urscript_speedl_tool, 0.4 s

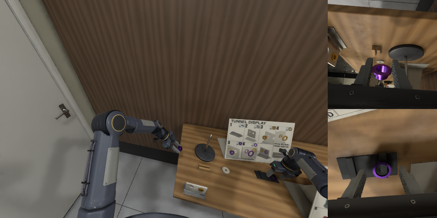R 689 738 304, 0 100 -1, 97 0 -24, 60. L 96 645 436, 67 72 -18, 26 0 97, 34. Base. Camera 774, 0 59 81, 100 0 0

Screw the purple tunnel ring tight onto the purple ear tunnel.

speedl(in_tool([-0.001, 0.000, 0.022, 0.00, 0.00, 0.00]), a=5) # right
rq_move(130) # right
speedl(in_tool([0.000, 0.000, 0.000, 0.00, 0.00, 0.00]), a=5) # left
rq_move(255) # left
set_base([0.000, 0.000, 0.000])
